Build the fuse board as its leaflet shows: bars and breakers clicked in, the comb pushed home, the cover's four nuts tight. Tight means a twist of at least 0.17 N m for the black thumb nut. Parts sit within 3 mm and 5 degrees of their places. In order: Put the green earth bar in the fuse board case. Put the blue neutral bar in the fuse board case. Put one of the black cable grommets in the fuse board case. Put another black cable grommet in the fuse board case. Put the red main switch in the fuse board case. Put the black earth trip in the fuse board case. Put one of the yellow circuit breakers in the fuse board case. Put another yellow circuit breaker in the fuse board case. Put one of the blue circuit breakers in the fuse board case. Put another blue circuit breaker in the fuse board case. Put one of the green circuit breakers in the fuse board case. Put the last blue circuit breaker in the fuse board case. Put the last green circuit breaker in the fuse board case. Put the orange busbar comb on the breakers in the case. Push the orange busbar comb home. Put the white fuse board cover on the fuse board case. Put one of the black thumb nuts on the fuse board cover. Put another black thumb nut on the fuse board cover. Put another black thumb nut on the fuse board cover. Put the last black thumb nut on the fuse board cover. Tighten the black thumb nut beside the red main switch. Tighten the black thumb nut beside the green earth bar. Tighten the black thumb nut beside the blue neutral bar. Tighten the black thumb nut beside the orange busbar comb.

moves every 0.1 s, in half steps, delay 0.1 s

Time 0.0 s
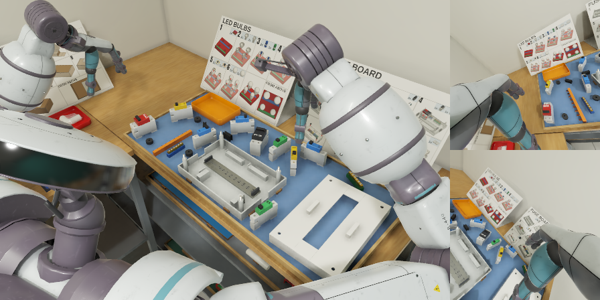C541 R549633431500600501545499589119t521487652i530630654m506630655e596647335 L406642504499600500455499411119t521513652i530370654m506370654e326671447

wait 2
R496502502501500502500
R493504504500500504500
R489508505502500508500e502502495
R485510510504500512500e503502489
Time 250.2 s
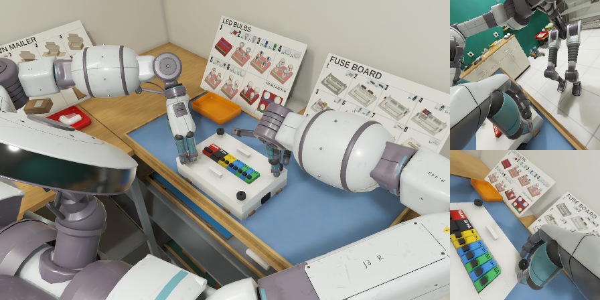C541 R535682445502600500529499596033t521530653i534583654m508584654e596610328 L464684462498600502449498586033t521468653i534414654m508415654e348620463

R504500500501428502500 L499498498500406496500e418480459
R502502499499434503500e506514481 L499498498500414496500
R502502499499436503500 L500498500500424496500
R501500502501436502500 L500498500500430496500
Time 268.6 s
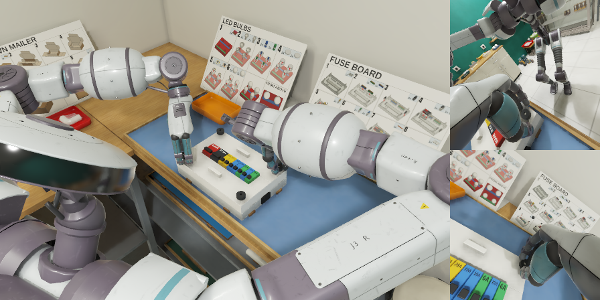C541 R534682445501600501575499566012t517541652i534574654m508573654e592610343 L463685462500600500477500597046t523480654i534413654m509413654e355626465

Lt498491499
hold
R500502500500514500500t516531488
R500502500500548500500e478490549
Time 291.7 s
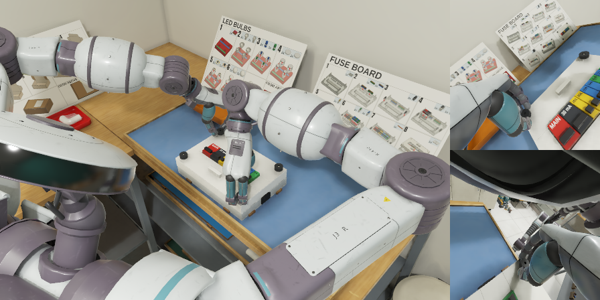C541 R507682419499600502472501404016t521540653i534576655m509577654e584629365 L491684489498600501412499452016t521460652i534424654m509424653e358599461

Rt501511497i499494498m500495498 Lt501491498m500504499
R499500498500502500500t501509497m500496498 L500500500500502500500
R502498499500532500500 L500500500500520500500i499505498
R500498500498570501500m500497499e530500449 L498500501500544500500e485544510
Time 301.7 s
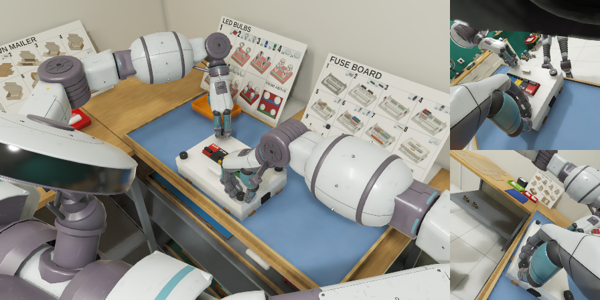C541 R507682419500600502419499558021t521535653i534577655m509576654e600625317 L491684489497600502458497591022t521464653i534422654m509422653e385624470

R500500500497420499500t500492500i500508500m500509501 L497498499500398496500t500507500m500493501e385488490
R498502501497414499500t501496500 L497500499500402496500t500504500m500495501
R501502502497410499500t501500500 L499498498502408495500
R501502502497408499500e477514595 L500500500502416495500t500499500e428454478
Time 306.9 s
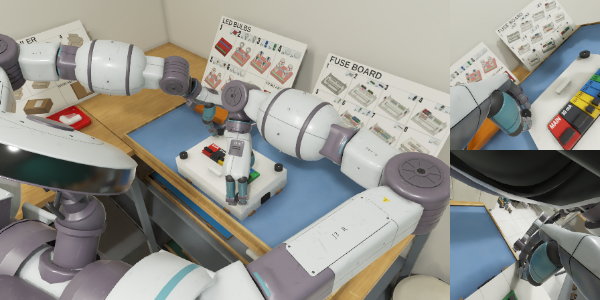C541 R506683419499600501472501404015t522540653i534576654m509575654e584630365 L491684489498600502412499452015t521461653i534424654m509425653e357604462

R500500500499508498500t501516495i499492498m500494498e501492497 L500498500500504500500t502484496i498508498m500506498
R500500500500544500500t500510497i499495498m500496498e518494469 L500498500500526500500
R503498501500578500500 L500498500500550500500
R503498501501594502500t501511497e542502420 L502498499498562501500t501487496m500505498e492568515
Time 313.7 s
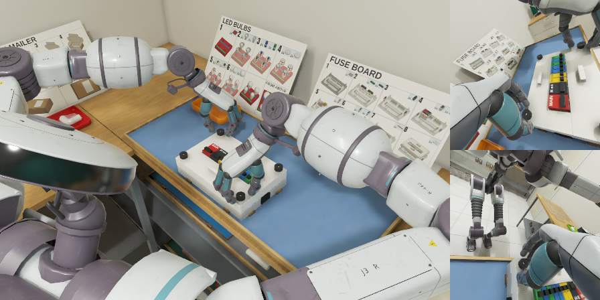C541 R507682419499600503406500465034t521530653i534585655m509585654e596630338 L491684489497600502401497512035t521470653i533414655m509415655e361614465

R498500501496402497500t500509500i500491500m500491500e457498601 L500500500503436496500t500491500i500509500m500509500
R497502499496404497500t500505500i500495500m500495500 L498500501503440496500t500491500i500505500m500505500
R499502498498408496500t500505500i500494500m500495500e458496580 L499500498503442496500t500497500i500506500m500506500e496480493
R499504498498430496500t500501499i500498499m500499499 L501500497502454499500t500500499i500501499m500501499e496508502
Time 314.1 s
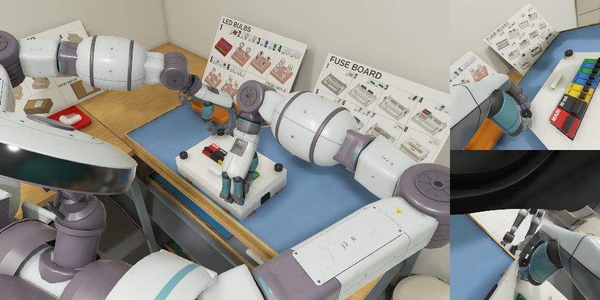C541 R507682419499600502451501413019t521538654i534578655m509578655e588630358 L491684489498600501406499466019t521462653i534422655m509423655e358601462

R498502501496464497500t501507498i499496499m500497499 L500502500502476499500t501494498i499504498m500503498
Rt501514496i499494498m500494498 Lt502487496i499506498m499506497
Ri499493498m500494498 Lt502485495i499507498m499507497
Rt500510497i499495498m500496498 Lt502488497i499506499m500505499
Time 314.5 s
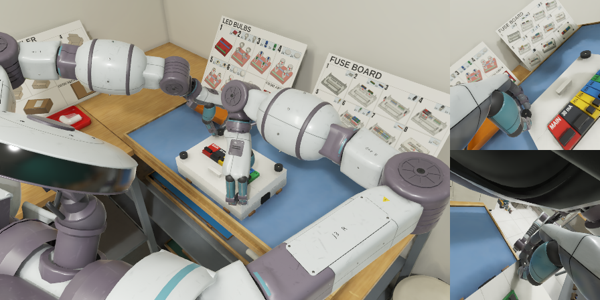C541 R507682419499600501472501404015t522540653i534577655m509576654e584630365 L491684489498600502413499452015t521461652i534424654m509425653e358603462

R500500500500520500500 L500498500500514500500t502488497
R500498500500560500500e526502455 L502498499500538500500i499507498m500505498
R500498500500586500500e537498432 L501500497498556501500t502486497i498508498m500506498e489550510
R500498500501592502500t500510497i499494498m500495498 L501498497498562501500t501485496
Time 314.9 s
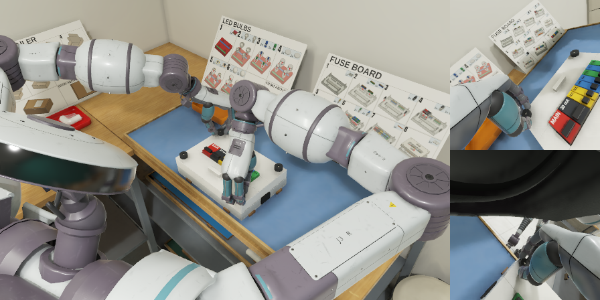C541 R507682419501600501439501420016t522541653i534577654m509576654e588630358 L491684489498600502404499474015t521460653i534425654m509426654e356608463

R500496500501592502500t500512496i499493498m500494498e541496409 L501500497498562501500
R499496498501594502500t501514496i499492498 L503500496498564501500i499508497m500507497
R499496498502594504500t500513496i499493498e532494405 L503498496498570501500
R499496498502592504500t501515496i498493498m499494498 L503500496499578503500e552544518
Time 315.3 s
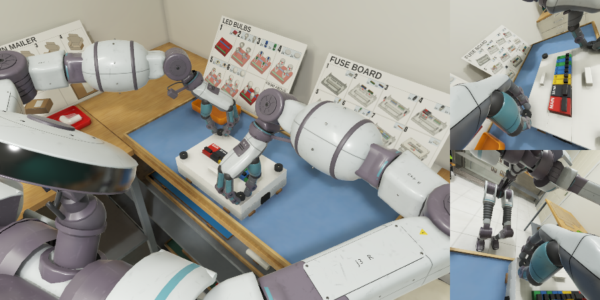C541 R507682419501600500403501478015t522540653i534576654m509576654e596629339 L491684489499600502402499522015t520461653i534425654m509426654e359619466

R497496499504592503500t501515495m499494497 L503498496499584503500
R497496499504590503500 L503498496497592504500e585532517
R500498500504586503500m500495498 L501500497497600504500
R500496500503580501500t501516495e509476439 L501498497497604504500t503484495e615512510
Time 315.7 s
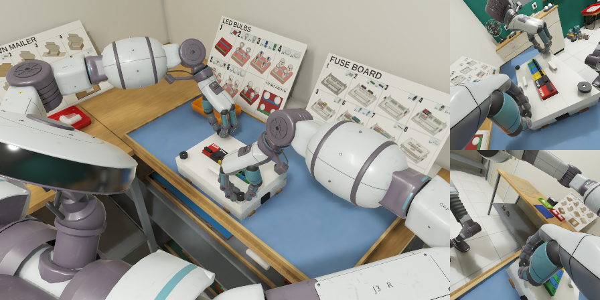C541 R507682418501600500407501535015t522540653i533576654m509574653e599626325 L491684489500600502430498571015t520461653i534426654m509426654e370626469

R499496503503574501500 L501498497498608505500
R501498502503570501500 L501500497501608506500e623498498
R500498500503568501500 L502502499501608506500
R500498500503558501500t500510497i499496499m500498499e500486491 L500500500501590506500t501490497i499504499m500503499e589490490
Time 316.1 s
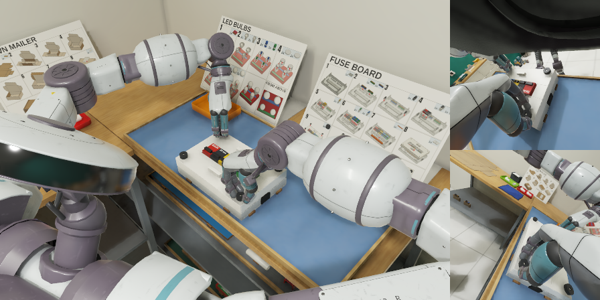C541 R507682418500600500438500579015t522540653i533576654m509574653e600622315 L491684489502600501501499600015t521461653i534426654m509427654e393628470

R501500502502534499500t500501500i500499500m500499500 L500502500501550506500t500498500i500501500m500501500e552480491
R500500500502500499500t500499500i500501500m500500499 L498500501503500505500t499501500i500500499m500499500e509468495
R500500500499464498500m500501500 L498498501502444504500i500500499m500499500e461474502
R501498502499440498500t501500500i500501500 L498498501503406501500t499500500i500499500m500498500
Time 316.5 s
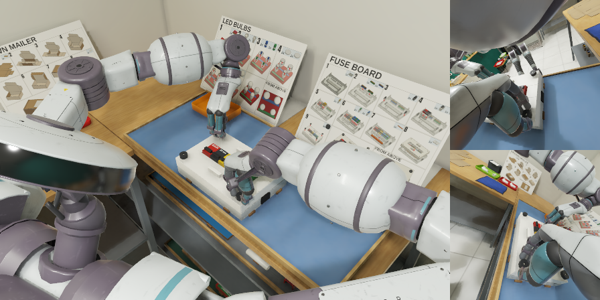C541 R507682418500600501451499587018t521538653i534577654m509576653e600620313 L492684489500600501524499597018t521463653i534425654m509426654e404625469

R497496504500432500500t500499500i500501500m500501500e503532519 L496496502502394499500t500501500
R496498502500428500500t500496500i500503500m500504500 L496496500501394497500t501503500i500496500m500496500
R500500500498424501500t500493500i500507500m500508501 L497498499501394497500t501507499i500492500m500490500
R501500502498420501500m500508501 L497498499500396496500t501506500e385484490
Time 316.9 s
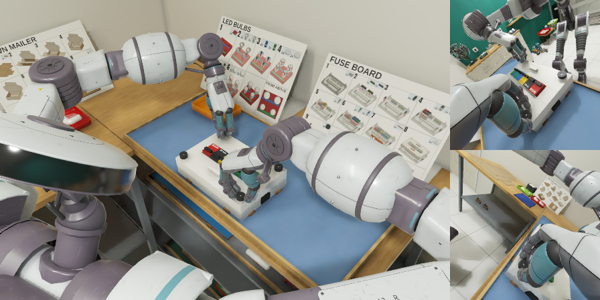C541 R507681418501600502411499546027t522533653i534581655m509580654e600626319 L491684488497600502442497581027t521467653i534420654m509420654e379624470

R500502500497414499500t500497500 L497500499500402496500t500503500
R500502500497410499500 L498498501502408495500i500498501e411462480
R501502502497408499500 L498500501502416495500t500499500
R499502503497406499500 L498498501502422495500
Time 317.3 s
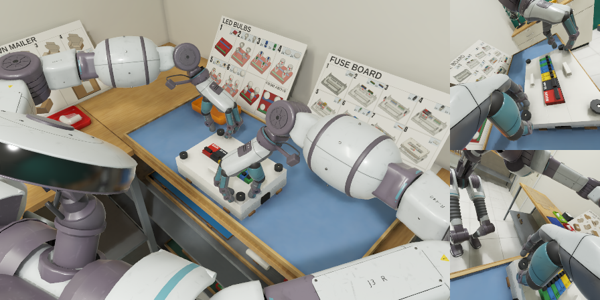C541 R507681419499600503401500483034t522530653i534585655m509585655e597630335 L491683489497600502404497527035t521470653i534415655m509415654e362616466

R498504501496404497500t500505500i500497500m500496500e464510606 L498502501502428495500t500496501i500503500m500503501e464440478
R498502501496402497500t499508500i500493500m500493500 L501500502503434496500t500493500i500507499m500506500
R500500500498404496500t499510500i500490500m500490500e457496596 L498498501503438496500t500490500i500506500m500509500
R500500500498408496500t500504500i500495500m500495500 L499498498503440496500t500495500i500505500m500505500e495458487
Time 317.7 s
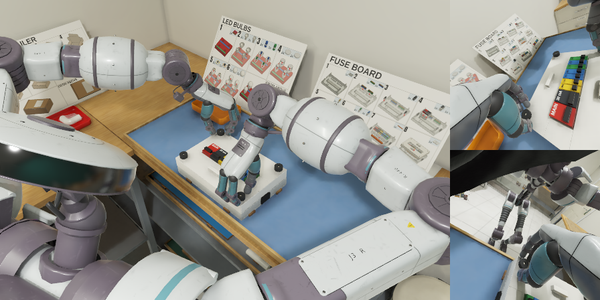C541 R506682419498600502430500429023t521536653i534580655m509580655e591633351 L491684489498600501401498483025t521465653i534420654m509419654e358606463

R499502498498414496500t500504500i500499500m500496500e459482573 L498500496504444498500t500501500i500504500m500505500e496496497
R500502500498444496500t500502499i500497499m500498499 L499502498502462499500t501498500i499501500m500501500
R501500502498478496500t500510497i499495498m500496498e488486520 L501500502502484499500t501492498i499502499m499504498
Rt501515495i499491497m500493496 Lt501485496i499505498m499506497
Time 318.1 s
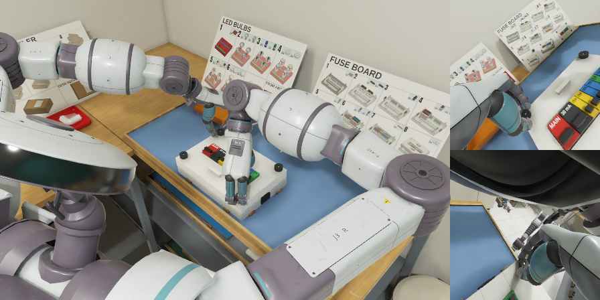C541 R506682419498600501471501404017t522539653i534578655m509576655e584630364 L491684489499600501412499452019t521462654i534423655m509423655e358602462

Rt501516495i498491497m499492496 Lt501487496
R500500500499504498500 L500498500500504500500t501486496i499505498m500505498
R500500500499534498500 L500498500500524500500t501485495i499506498m500506497
R500498500500572500500e531498446 L501498502500546500500t501487496m500505498e488538508
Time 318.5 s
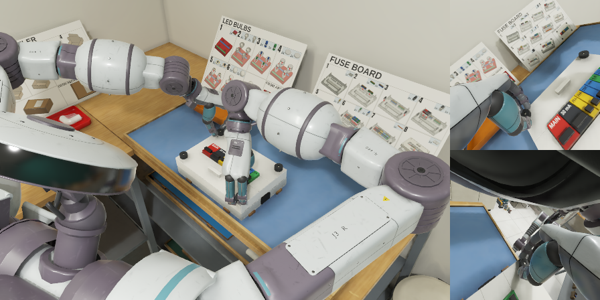C541 R506682419500600501463501407015t522541653i533576654m508575654e585630363 L491684489498600501409499458015t522460653i533424654m509424654e357603462

R502498499500592500500m500493498 L501498502500558500500t500489497i499505499
R502498499501594502500t500513496i499492498m500494498e541498414 L502498499500562500500t501487496i499506498
R500498500501592502500t501515495i499491498m500493497 L504498498498564501500t501485495i499507498m500506498
R500496500501592502500e537498405 L504498498498568501500
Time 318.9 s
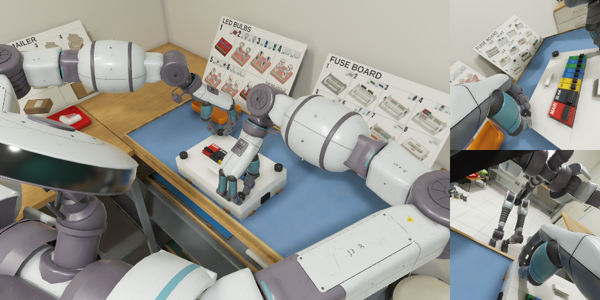C541 R507682419501600501417501444015t521541653i534577654m508575654e591629351 L491684489499600502400499495015t522460653i533424654m509425654e356611464

R500498500502594504500e532490400 L504498498498572501500t501484495
R499498498504594503500 L504496498498580501500
R499496498504592503500 L502498499497588504500
R500498500503588501500e515480416 L504498498497596504500e594528517
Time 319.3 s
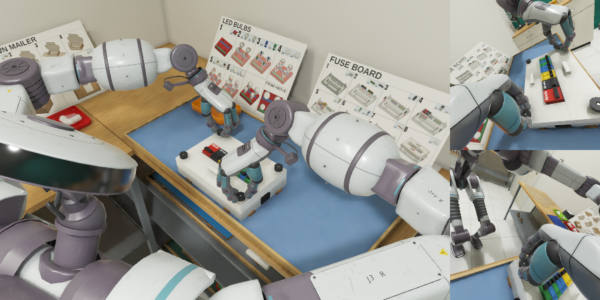C541 R507682418501600500402501519015t521540653i534575655m509574653e599627327 L491684489499600502417498556015t522460653i534425654m509425654e367625468

R500498500503582501500 L504498498497602504500
R500498500503576501500 L504496498499604503500e619508509
R501498502504570503500 L504498498498606505500
R500498500503568501500e501480470 L504498498500606504500e617498496
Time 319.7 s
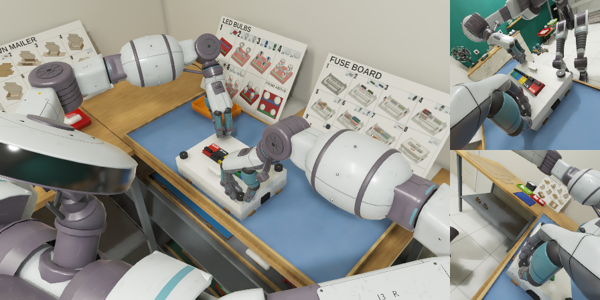C541 R507682418501600500427500569015t521539653i534575655m509574653e600622316 L491684489501600501478499598015t523461653i534425654m509425654e390628470

R502498499503568501500i498494498m500495499 L504500498500606504500t499484496e610490491
R500498500502550499500t501508498i499497499m500498499 L501500497501580506500t498492498i499503499m500502499
R500500500502524499500t500499500i501500500m500500499 L499500498501538506500t498500500i500501500m500499500e539484493
R500500500500490500500i501500500m500500499 L497500499502484504500t498501500i500501500m500498501e493472499
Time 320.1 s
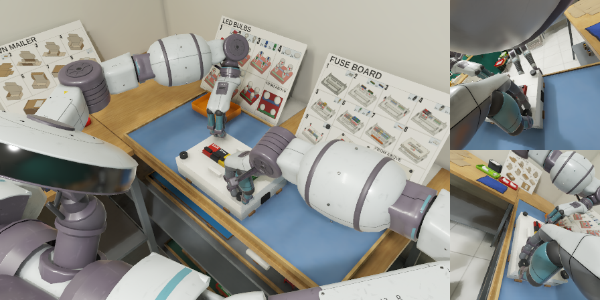C541 R507682418500600501456499590016t521539653i534576655m509575653e600619314 L492684489501600500532500595016t525461653i533424654m509426653e405627469

R500498500500458500500t500499500i500501500m500501500 L497498499501434502500i500500499m500497501e448476504
R498496501500440500500 L498496501500406500500t498500499i500499499
R498498501500434500500t500499500i499501500m500502500e503532519 L498498501500398500500t499501499i500498500m500498500
R498500501498430501500t500495500i499505499m500506500 L497498499501398497500t500504500i500494501m500494500
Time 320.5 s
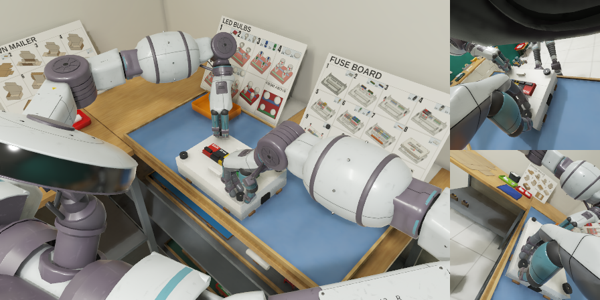C541 R507682418501600502430499572019t521537653i534578655m509576653e600620314 L491684489499600502483498599020t522463653i534423653m509424654e396624470

R500500500498424501500t500491500i499508500m500509501 L499498498500398496500t500507500i500492501m500492500
R498498501498418501500t500493500i500507500 L497498499502398495500m500493500e387490490
R498502501498414501500t500498500 L497498499502404495500t499503500e397470483
R498502501497410499500i500501500 L499498498501408493500
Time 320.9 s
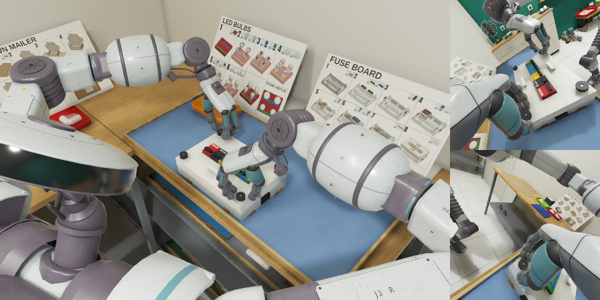C541 R507681418500600502403500523035t521529653i534585655m509584654e600627323 L491684489497600502421496561034t522470653i534415654m509415654e373623469

R498502501497406499500m500501500 L499500498502416495500e431456479
R499502503497404499500i500499500m501500500 L498500501500424496500t500499500
R499502503497402499500t500504500i500496500m500496500e464506604 L499498503502430495500t500496500i500503500m500503500e467440479
R498502501497402499500i500495500m500495500 L500500500503434496500t500495500i500505500m500504500
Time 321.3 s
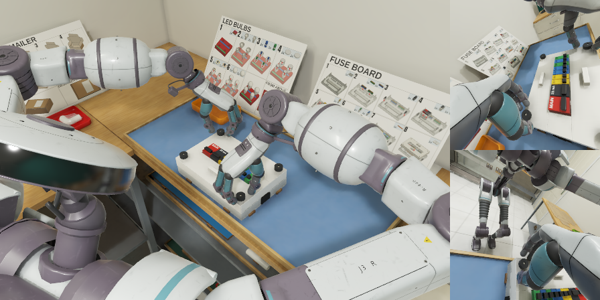C541 R507682419499600503414501449032t521531653i534584655m509584654e593631346 L491684489498600501400498499033t522469653i534415654m509415654e359610464

R497500499497404499500t500504500i500495500m500495500e458500593 L499498498503438496500m500504500
R497502499496408497500t500503500i500495500m500495500 L499500498501440497500t500496500i500505500m500504500e499464489
R497502499498416496500t500503500i500495500m500495500e459480573 L499502498502446499500i500505500m500504500e497498499
R496502500498446496500t500503500i500494500m500501500 L500502500504466498500t500497500i500505500m500504500
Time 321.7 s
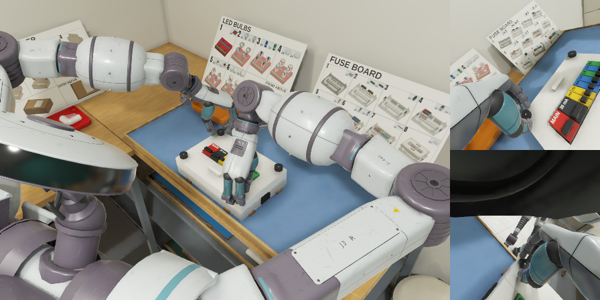C541 R507682419499600502464501407021t521536653i534578655m509577655e585630363 L491684489498600501410498457022t522464653i534422655m509421654e358602462

R498500501t500504500i500494500m500502500e488486520 L500500500504486498500t500497500i500505500m500504500
R502500499497496499500t500504500i500499499e495490507 Lt500496500i500501500m500504500
Rt500499500i499497499e497496504 Lt500501500m500501500
Rt501505499i499495499m500496499 Lt501495499i499504499m500502499
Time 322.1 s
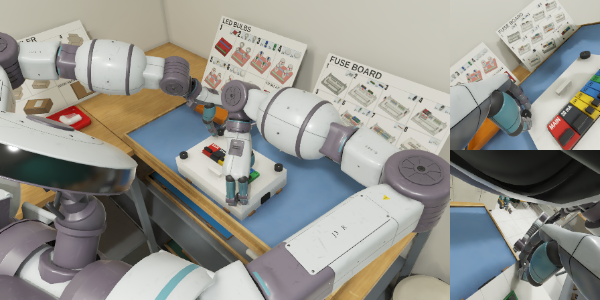C541 R507682419499600501472501404019t521538653i534576655m509579655e584628365 L491684489499600502412500452018t521462653i534424655m509424655e358603462

Rt502512497i499491498m500493498 Lt501489497i499507498m500504498
Rt502517495i498490497m500492497 Lt501488497m500505498
R498500501500514500500t503524491i497486495m499489495 L498500501498514501500t502483495i498509497m500507497
R498500501500538500500t503521493i498488496m499491496 L498500501498538501500t502479493i498511496m500509496
R498498501500556500500e524500459 L498500501498554501500t502479493i498513496m500510496
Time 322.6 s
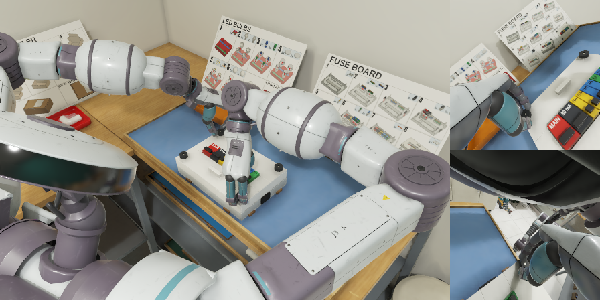C541 R507682419500600500465500406014t521540652i534574655m509577654e585629363 L491684489498600502409499459015t522460653i534425655m509425654e357605462

R498498501503562501500t503521493i498487495m500491496 L500500500500560500500
R498500501503564501500t503519494i497489496e529498442 L500500500500564500500
R500500500501564502500t503521493i497488495 L500500500498566501500t498478492i497514495
R498500501501550502500t505524491i497487495m499489495 L499500498498554501500t496475491i497516494m499509496
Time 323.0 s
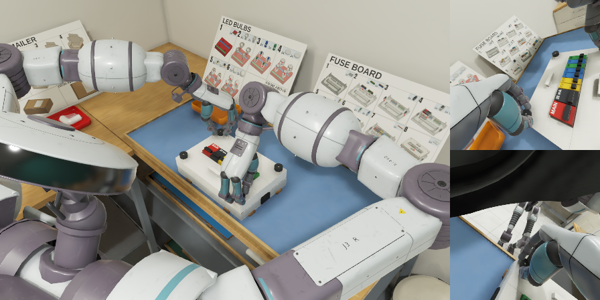C541 R507682418501600501427501431014t520541652i535573655m509577654e591629352 L491684489499600503400499502013t527459653i534425655m509427654e358615465

Rt505527490i496485495m499488495 L499500498498528501500t495472490i497518494m499510495
R499498503501506502500t507528489i496485494m499486494 Lt494471489i497518493m500510495
R497498504 L499500498t493472489
hold
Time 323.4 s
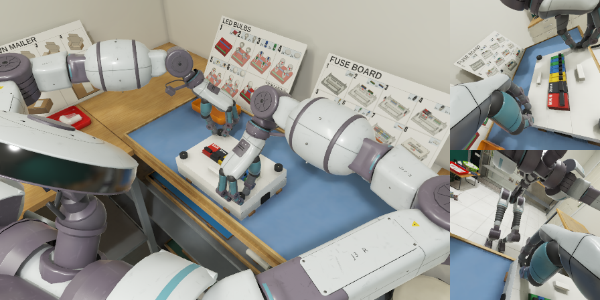C541 R507682418500600500417500444013t519541652i534572655m509577654e592629349 L491684489499600502402499520011t528458653i535425655m507428653e359618466

R496498502503520501500e509492478 L499500498500512500500
R496498502503558501500 L499500498500530500500t492472489
R498498501502586499500e529492413 L501500497499542503500e532522510
R500498500503594501500 L501502497499548503500
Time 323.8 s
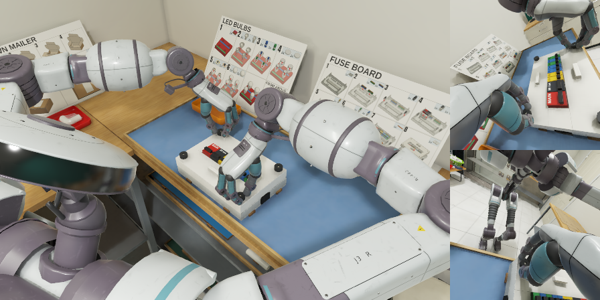C541 R507683418500600501408501461013t520541652i535573654m509576653e594628343 L491684489500600502404499529011t528458653i535425655m508428653e360621466

R499498503504574503500e521488422 L501500497498542501500t490472488e538512508
R500498504502538504500t509528489
hold
Lt489472488
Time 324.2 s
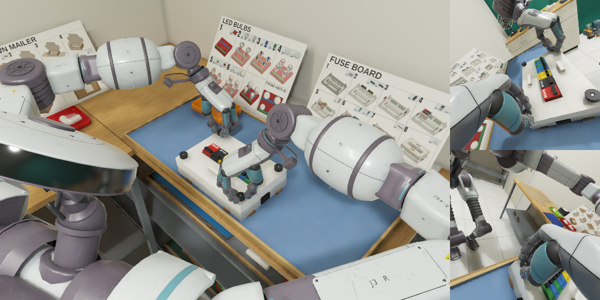C541 R507682418500600500400500510012t518542652i535572654m509577654e598626329 L491684489500600502415499552011t529458653i535425655m508428653e366623468

Rt511528489
R498498505502522499500 L499502498501522502500t488472488
R500500504502556499500 L499502498500556504500
R500498504502566499500e507482444 L501500497499568503500t487472488e571518511
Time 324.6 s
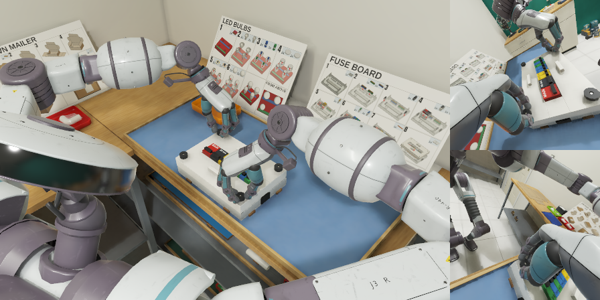C541 R507683418500600500402500521012t518541652i535572654m509577654e599626324 L491684489500600502421499561011t528458652i535424655m507428653e371626469

R500498504503540501500 L500502496499544503500
hold
R501498506502504499500t513529489 Li496520493m501507496
hold
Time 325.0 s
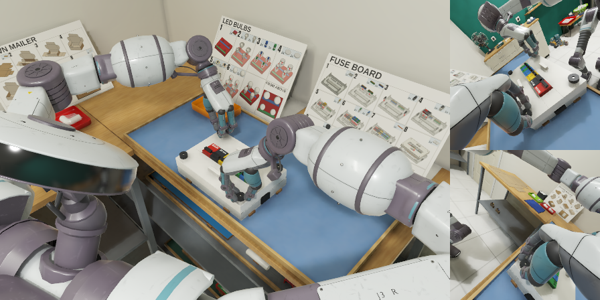C541 R507683418500600501410499543013t517541652i535572654m509577654e600624320 L491684490501600502438499579012t524459652i535424655m507430653e376627470

hold
R501498506502522499500t514529489 L497502495499522503500
R501498506502542499500 L497502495499544503500
R501498502502548499500e501480472 L497502495500552504500t503476492i495523492m500508497e557500502
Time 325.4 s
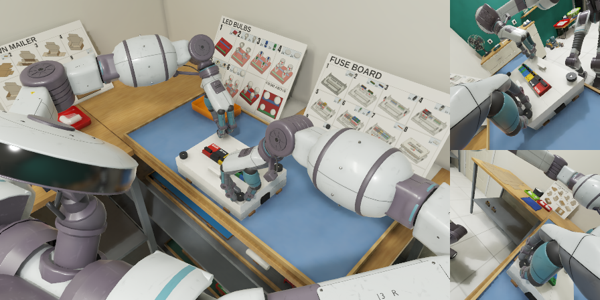C541 R507682418500600500415500553012t517541652i535573654m509575653e600624319 L492684489501600501446499584000t510449648i535425655m508432651e378627470

R501498502502546499500t515529489i495483494 L495504503500546504500t514485495i496517493m499509496
R502498504502530499500 L494506505500528504500t515484495m499511496
Li497515495
R503500505 L492508506502502504500
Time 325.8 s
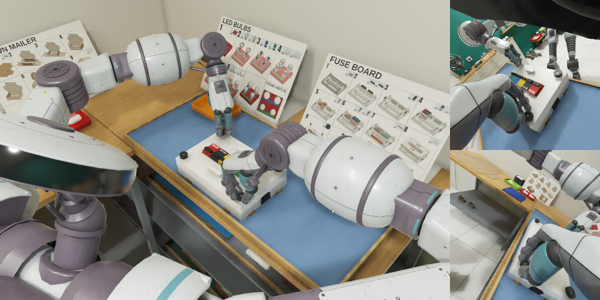C541 R507682417500600501431499572012t522541652i534571654m509577654e600621314 L492683488501600501470500596000t510446648i534430654m508431653e388628470

Lt513481493i497516494m499512494
Rt508522492i497489496m499489496 Lt510485495i497513496m499509496
Rt503508498i499496499m500496499 Lt503495499i499504499m500503499
R504500503501500497500t500499500i500501500m501500500 Lt500501500i500499500m501500500
R502498504501476497500m500501500 Lm500499500
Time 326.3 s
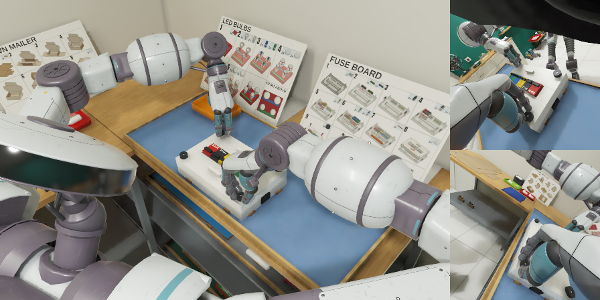C541 R507682417500600501430499572015t521540653i535572655m509578654e600621314 L492683488501600501471499596000t510446648i534429655m509430654e388627470

R502498504499448498500t501499500 Lt501502500i500500499m500500499
R500498504500430500500i499500500m500500499e497516542 Li500500499m500500499
R500498504500422500500t500498499i499502499m500503499 Lt501505501i499498499m500498499
R499500503499412498500t499494500i500508499m500508500e487514579 L496508505501498502500t505513503i499494499m500494500
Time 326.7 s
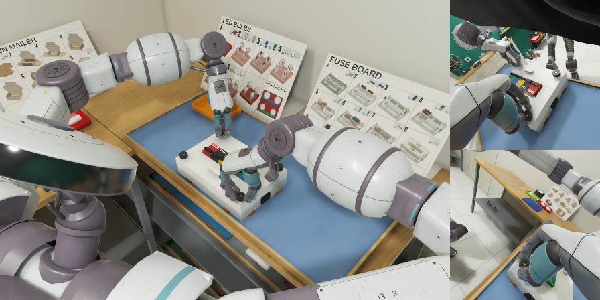C541 R507682418500600502406500534019t523538653i534575655m509579653e600624322 L492683488500600501471499596000t509446647i535426654m509428653e388627470

R499502503497402499500t498497501i500503500m500501501 Lt509522505i500489500m500490501
R500502504497396499500t499498501m500497501e475514605 Lt510529506i500488500m500488501
R500504504497396499500i499501500 Lt513529505i500492501m500491501
R499502503497396499500m500495500e462506610 L497504504501498502500t509515502
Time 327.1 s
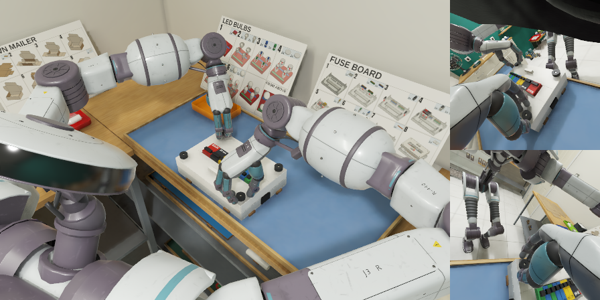C541 R507682418500600503407501463025t521534653i534579655m509580655e595628341 L491684489500600501471499596040t520475653i534414654m509415654e388628470

R497502499497398499500i500501500m500495500e458498602 Lt502499500
R497502499498428496500m500495500 Lt497492500i500501500
Rt501510498i500496499m500497498 L500500500t497492500
Rt502522494i499490497m499493496
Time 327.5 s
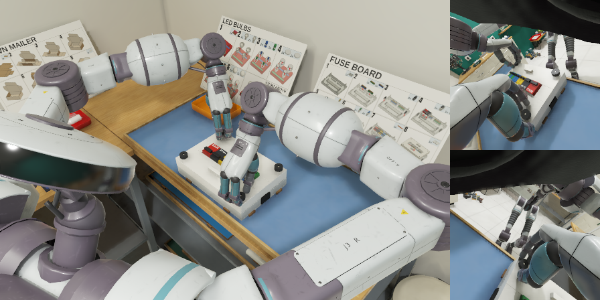C541 R506682419499600502436501423023t521534653i534580655m509575655e589628355 L491684489500600501470499595040t522474653i534413655m509414655e388627470

R502502499497498499500t503531489i498486495m499488493
R501500497m499487494
Rt503528490i498487496m500486494
R501498497500502500500t503527490
